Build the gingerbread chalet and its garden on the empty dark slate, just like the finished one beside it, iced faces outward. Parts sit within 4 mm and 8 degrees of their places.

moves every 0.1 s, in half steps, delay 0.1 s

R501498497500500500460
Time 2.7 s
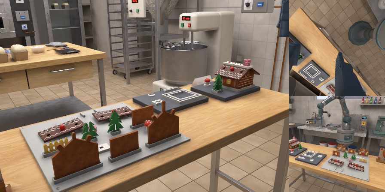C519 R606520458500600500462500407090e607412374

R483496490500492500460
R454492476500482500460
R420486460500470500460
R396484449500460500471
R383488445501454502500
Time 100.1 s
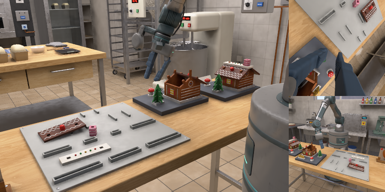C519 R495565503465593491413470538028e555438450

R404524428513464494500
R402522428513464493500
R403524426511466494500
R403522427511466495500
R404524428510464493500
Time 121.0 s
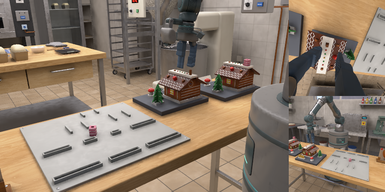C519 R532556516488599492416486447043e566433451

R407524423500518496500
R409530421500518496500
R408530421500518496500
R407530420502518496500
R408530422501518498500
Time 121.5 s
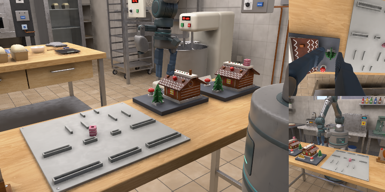C519 R508562496493600494409491460035e552432442

R408530422501518498500
R407530423501518498500
R405530423503518497500
R406530421502518499500
R409530421500516498500
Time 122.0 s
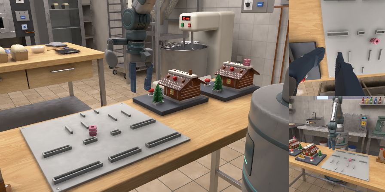C519 R484570477496600497403495476035e535437434

R409532422500518498500
R409534423502518498500
R411534425502518498500
R416532429502516498500
R426530437502514498500
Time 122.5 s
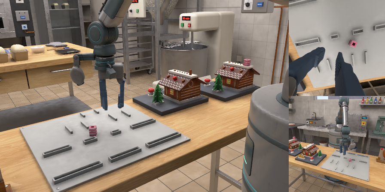C519 R460579458499600499400498491035e519447425

R445526452502510500500
R465520469500508500500
R484510486
hold
hold
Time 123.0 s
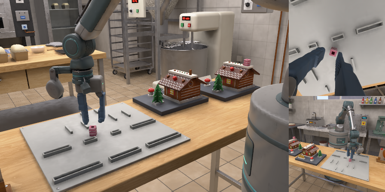C519 R447586447501600500400501500035e510455419

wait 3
R502498500
hold
hold
R504524498
R506548498500498500500
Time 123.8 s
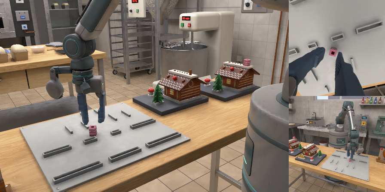C519 R447586447500600500400500500035e510455419

R508546498
R506518498500498502483
R504500498500500502500
hold
hold
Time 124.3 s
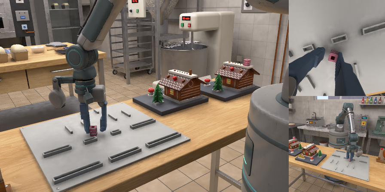C519 R448594447500600500400500499031e508460420

R502496500
R502482500
R506466500500500500496
R520456510500498500500
R538456525500494500500
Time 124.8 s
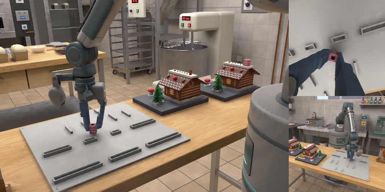C519 R448590447500600500400500499021e509457420

R561452545500488500500
R582448561500484500500
R596446568500484498500
R598448569500484498500
R595450567500482498500
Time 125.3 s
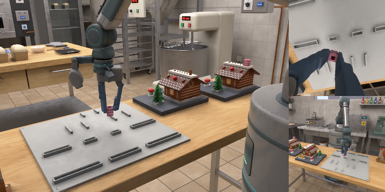C519 R464579459499600500401499489021e521444425

R595452569500482498500
R597454570500482498500
R597456570500484498500
R598456570500484498500
R599458569502482499500
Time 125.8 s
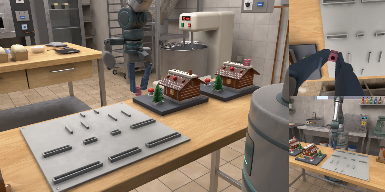C519 R489567477499600499404499474021e538434433

R600462571503482499500
R600464571501482498500
R599468570501482498500
R600468571501482498500
R600470570501482498500
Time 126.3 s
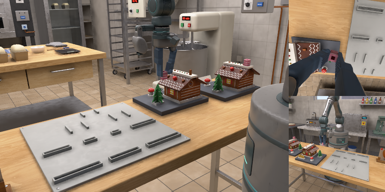C519 R514558496499600499409499459021e554428439

R599472570501482498500
R593476567501484498500
R582480558501486498500
R558498539501490498500
R534512520501494498500
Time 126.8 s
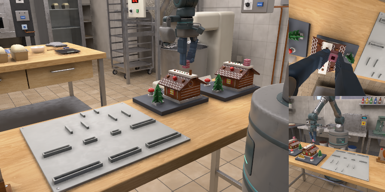C519 R538552513499600499416499445021e566428445

R513512506
hold
hold
R502498497
hold
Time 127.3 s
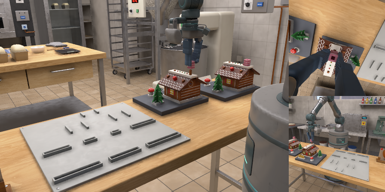C519 R542554516500600500418500443021e568429447

hold
hold
R501498496
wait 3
R500498497
R498502496
R498506496499502502500
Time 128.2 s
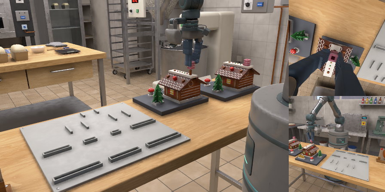C519 R542555516500600500418500443021e568429448

R498510496
R499510497500500500500
R502510497
R502508497
R502508497
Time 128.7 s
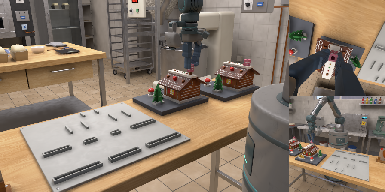C519 R541558516500600499417499444021e567431449

R501508498
R501510498
R499510497
R501510496
R501508496
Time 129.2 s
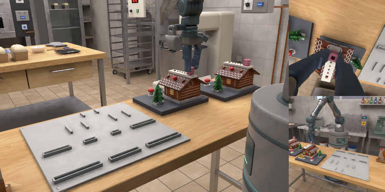C519 R541561516500600499417499444021e567432450

hold
R502496497
hold
hold
hold
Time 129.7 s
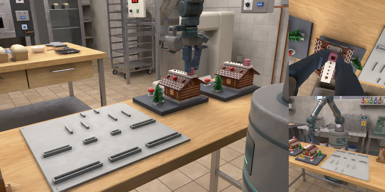C519 R541561516500600499417499444021e567433450

hold
hold
R501498498500500500510
hold
R501496498
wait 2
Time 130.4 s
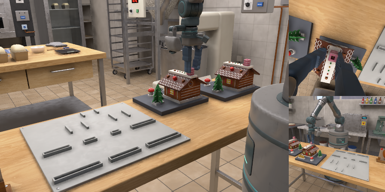C519 R541561516500600499417499444031e567433451

R501494496
R498486496
R498470496
R500456493
R506452485
